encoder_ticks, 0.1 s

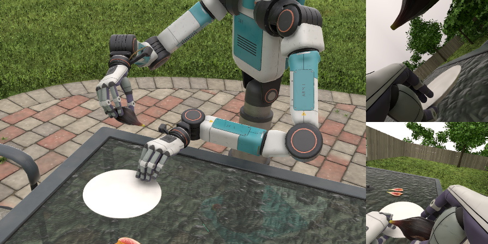R joints 51 15 -46 98 52 -56 28, 560 127 159, -8 56 -82, 82 50 26, 41, tips 16 12 123, 21 66 123, 4 69 123, -13 65 120, -27 62 108. L joints 20 40 -46 112 -41 -78 85, 545 257 23, 56 32 -76, -68 -35 -65, 16, tips 15 -32 122, 21 -63 123, 4 -63 123, -12 -64 120, -27 -66 108. Torso joints 311. Camera 924 1172 732, -41 -78 -48, -90 44 7
2623,2222,1530,3159,2639,1406,2365,41,16,12,123,21,66,123,4,69,123,-13,65,120,-27,62,108,2270,2501,1524,3325,1587,1160,3016,16,15,-32,122,21,-63,123,4,-63,123,-12,-64,120,-27,-66,108,311

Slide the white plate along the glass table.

2623,2222,1530,3160,2639,1407,2366,26,15,26,121,21,58,122,4,66,122,-13,62,120,-27,61,108,2270,2500,1524,3325,1587,1160,3016,11,15,-36,122,21,-59,122,4,-60,123,-12,-60,120,-27,-60,108,311
